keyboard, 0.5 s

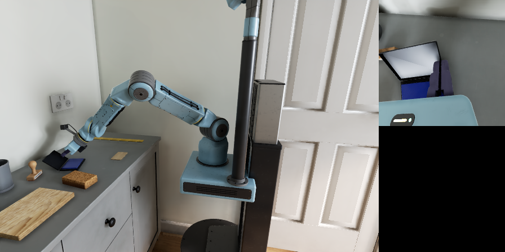R -571 401 912, -75 64 -15, -18 1 98, 2. Base. Camera 1237, 1 27 96, 100 -2 0

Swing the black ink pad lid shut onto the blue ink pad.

> d7 r1 w1 k3 j16 x2
